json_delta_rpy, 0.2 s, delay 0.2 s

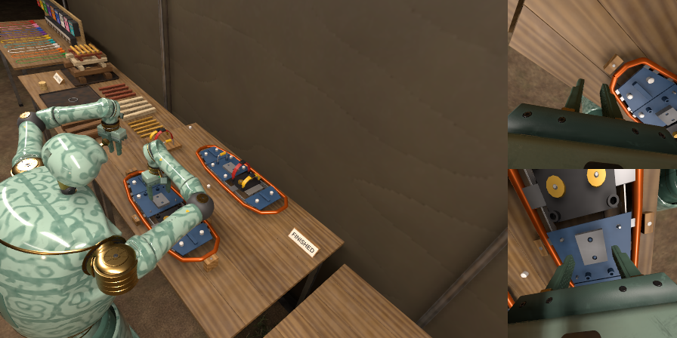R 459 72 905, 0 -1 -100, -99 13 0, 66. L 453 370 952, 0 1 -100, 34 -94 -1, 29. Base. Camera -77 -744 1829, 64 45 -62, 65 -75 12

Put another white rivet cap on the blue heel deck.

{"base": {"forward": 0.0, "left": 13.1, "turn_left": -1.4}}
